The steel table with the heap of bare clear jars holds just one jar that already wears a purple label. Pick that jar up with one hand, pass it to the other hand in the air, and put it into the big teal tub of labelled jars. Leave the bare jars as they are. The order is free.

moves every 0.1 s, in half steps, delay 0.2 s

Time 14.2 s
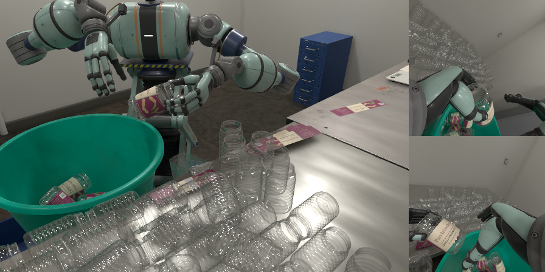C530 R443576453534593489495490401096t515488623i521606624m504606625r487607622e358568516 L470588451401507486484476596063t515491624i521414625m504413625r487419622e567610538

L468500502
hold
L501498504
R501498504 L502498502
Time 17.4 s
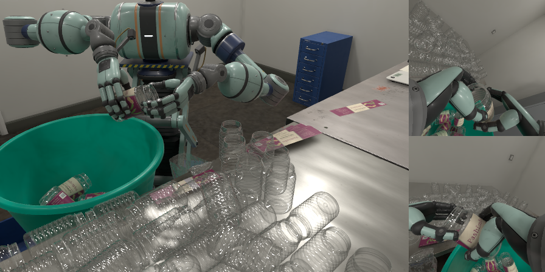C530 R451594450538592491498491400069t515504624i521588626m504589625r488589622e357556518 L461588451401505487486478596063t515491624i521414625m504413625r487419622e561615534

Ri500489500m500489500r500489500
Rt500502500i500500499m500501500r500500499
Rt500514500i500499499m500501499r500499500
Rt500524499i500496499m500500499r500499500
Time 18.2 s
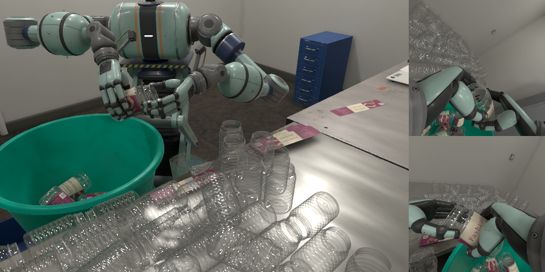C530 R450594451538592491499490400056t515509624i521581626m504581625r487582622e357556518 L461588451401505487486478597062t515490625i521415625m504413625r487419622e561615534

Rr500496500
Lt500485498i500509500m501506499
L501498504t500495500i500503500m500502500r500501500
L503498504t500501500i500499500m500499500r500499500
L505498505t500501500
L505498505t500501500i500499500m500499500r500499500
L505498505t500501500i500499500m500499500r500499500
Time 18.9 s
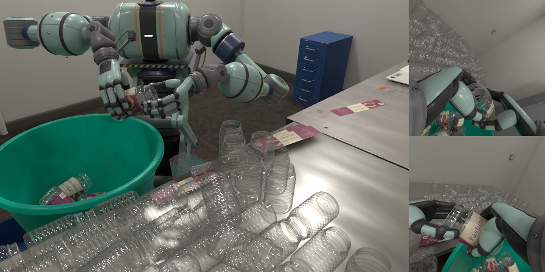C530 R451594451538592491499490400055t515510624i521580625m504580625r487581622e357556518 L462588451401505487486478597064t515491625i521413625m504412626r487418622e561615534

R498500504 L507498505t500503500i500497500m500497500r500497500
R483506510500502500500 L525498507t500508500i500493500m500493500r500491500
R467512520501502504500 L545496510t500510500i500492500m500491500r500487500
R452518528506506513500 L561492512501500492500t500511500i500491500m500490500r500486500
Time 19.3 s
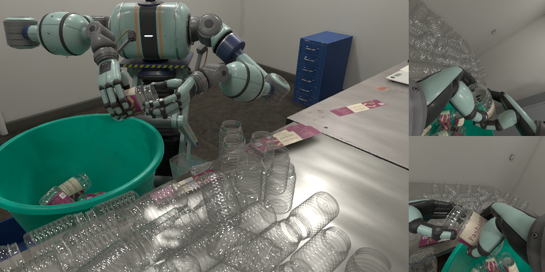C530 R450594451538592490498490400055t515510624i521580625m504580625r487581622e356557518 L463588451401505487486478597068t515493625i521411625m504410626r487416622e563613535

R441520533511510524500 L569488513500502482500t500511500i500494501m500490500r500487500
R433524536514512530500 L571486513501502472500t501510499i500491499m500492500r500489499
R429528538516512532500 L567486512504500466500
R427532539518514532500 L563484512504500464500t500503499
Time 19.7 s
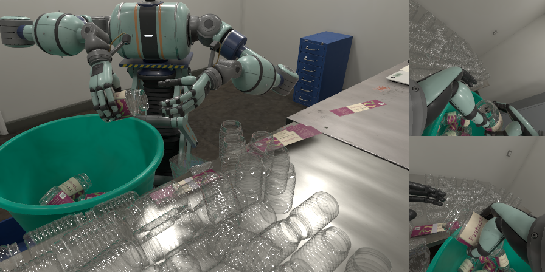C530 R439598456526596493494495400055t515510624i521580625m504580625r487581622e351554521 L477587453402513488485478596095t515508624i521399626m504397626r487398622e574602542

R427536537518514532500 L563484512504500464500
R431542536516514532500 L563484512504500466500
R435548534516514532500 L559486509504500468500
R440554533518514532500 L547488508503500474500
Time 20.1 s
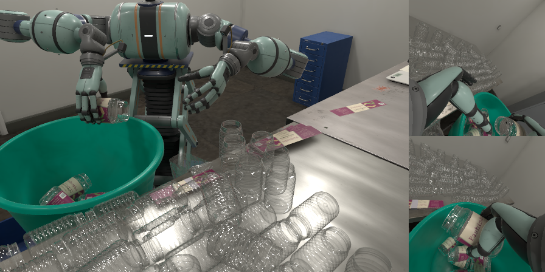C530 R422606463503600504484504401055t515510624i521580625m504580625r487581622e348552523 L490585455408538489479479596096t515512623i521396625m504394626r487393621e580591546

R444562529518512532500 L533490506502500480500
R450570526516512532500 L518494504
R457576523516514534500
R464582518516514534500
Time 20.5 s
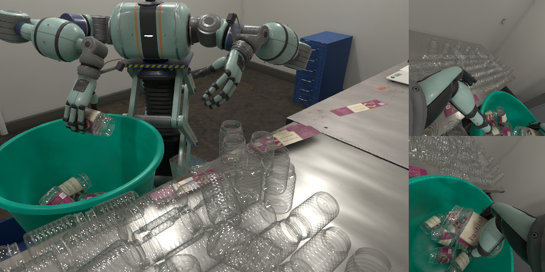C530 R408618470481597517472511405055t515510624i521580625m504580625r487581622e350554522 L500583456416554490476481595096t515512623i521396625m504394626r487393621e581586547

R472586515514512530500
R478594513511508522500
R482600512506506513500
R483606510
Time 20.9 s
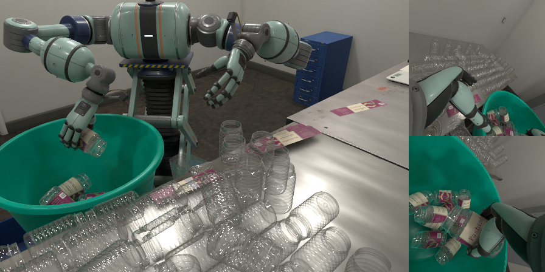C530 R400636473463588529460514409055t515510624i521580625m504580625r487581622e357562516 L500584455416554490476481595096t515512623i521396625m504394626r487393621e581587547

R485606510
R487608510
R489606509
R491598507
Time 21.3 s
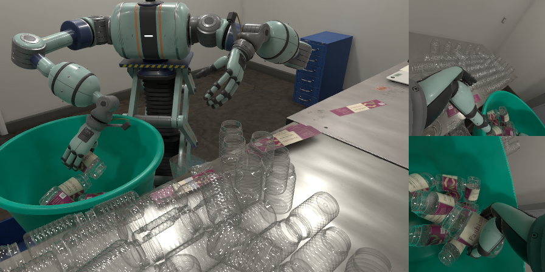C530 R397658475460586532458514410055t515510624i521580625m504580625r487581622e360575515 L500584456416554490476481595096t515512623i521396625m504394626r487393621e581587547

R495586505
R500566504 L501498504
R500546504t502520498i498488499r501496499
R500520502
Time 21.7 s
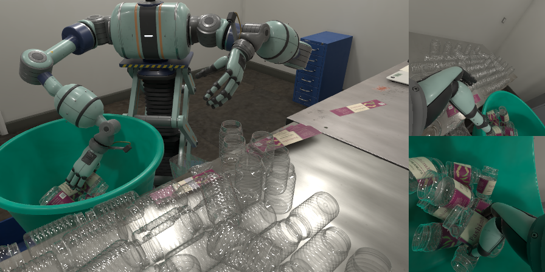C530 R395679476460586532458514410053t515512624i521580625m504580625r487581622e363587515 L500584455416554490476481595096t515512623i521396625m504394626r487393621e581587547

hold
R500498502
hold
Rt499520498
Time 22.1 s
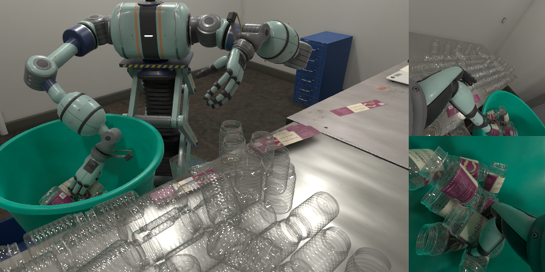C530 R395683476460586532458514410053t516512624i520580625m504579625r488580621e364589515 L500584456416554490476481595096t515512623i521396625m504394626r487393621e581586547

hold
hold
R500498502t500510499i500494499m500497499r500498500
R500500502t501500500i500500501m500499500r500499500
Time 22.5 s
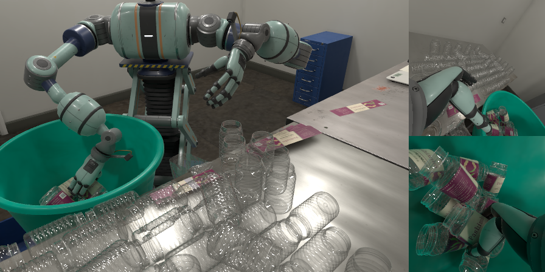C530 R395683476460586532458514410053t516511624i520580625m504579625r488580621e364589515 L500584456416554490476481595096t515512623i521396625m504394626r487393621e581586547

Rt501500500i500501500m500501500r500501500
Rt501500500
Ri500501500m500501500r500502500
Rt499500500i500501500m500501500
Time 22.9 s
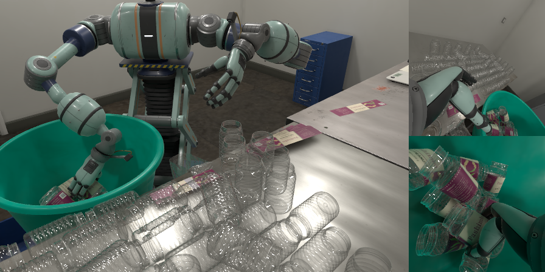C530 R395684476460586532458514410058t517509624i520582626m503581625r487581621e364589515 L500584456416554490476481595096t515512623i521396625m504394626r487393621e581586547

Rt499496500i500505500m500506500r500505500
R500496502t498492500i500509499m500511500r500508500
R500478504t499490500i500511499m501512500r500511500
R500454504t499493500i501507500
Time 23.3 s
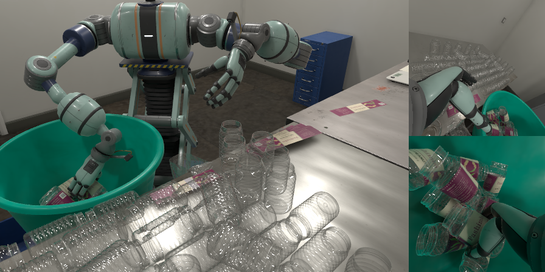C530 R395683476460586532458514410067t516505624i520587626m503587625r487586621e364589515 L500584456416554490476481595096t515512623i521396625m504394626r487393621e581586547

R502428502t500498500m500503500
R502408502498500498500
R499396506489500493500t500501500r500501500
R498392514481500488500
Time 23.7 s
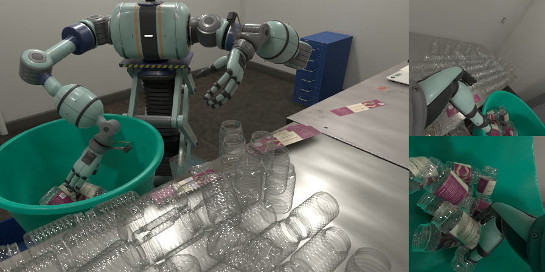C530 R396670476461587531459513410080t515499624i521594626m504594625r487594621e360580515 L500584456416554490476481595096t515512623i521396625m504394626r487393621e581587547

R497394522478500483500
R497394528478500483500
R496398534478500483500
R497400540478500481500
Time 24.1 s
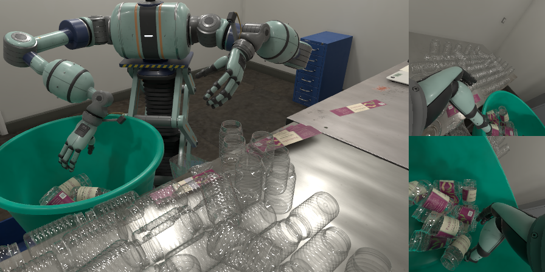C530 R395648479471594517460504408080t515499624i521594626m504594625r487595621e347567521 L500584456416554490476481595096t515512623i521396625m504394626r487393621e581587547

R496402548478500481500
R498404552478500483500
R497408554478500483500e456464547
R498414552480500483500
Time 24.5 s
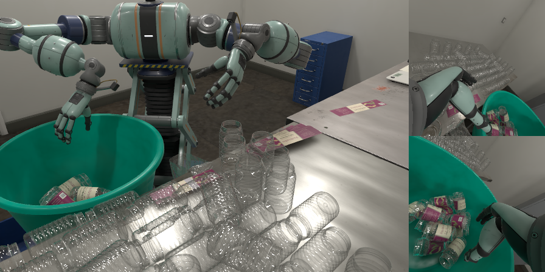C530 R395627487484599500460494408080t515499624i521594626m504594625r487595621e335558531 L500584456416554490476481595096t515512623i521396625m504394626r487393621e581587547

R497430542483500488500
R498450532489500491500
R500472518495500495500
hold
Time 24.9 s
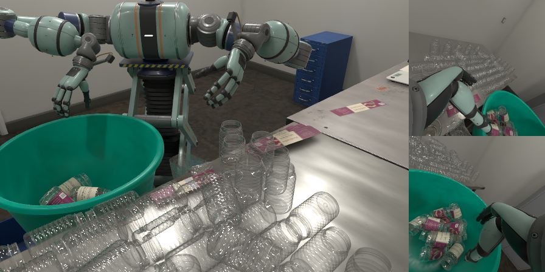C530 R394613496494599487460486410080t515499624i521594626m504594625r487595621e328552540 L500583456416554490476481595096t515512623i521396625m504394626r487393621e581586547

hold
hold
hold
hold
